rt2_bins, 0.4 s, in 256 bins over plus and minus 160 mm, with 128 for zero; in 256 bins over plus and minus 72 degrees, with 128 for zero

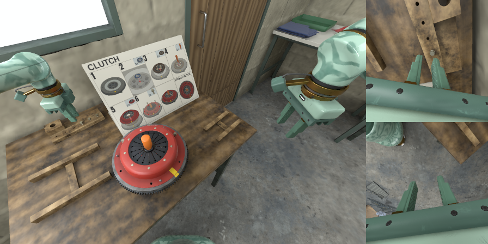R 408 -289 195, 0 -1 -100, 100 8 0, 40. L 552 438 79, -1 -1 -100, 98 19 -1, 20. Base. Head 0 50. Camera 157 0 514, 64 0 -77, 0 -100 0

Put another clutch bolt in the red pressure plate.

0 128 128 128 128 128 128 163 135 132 110 128 128 129 209 128 128 128 128 128
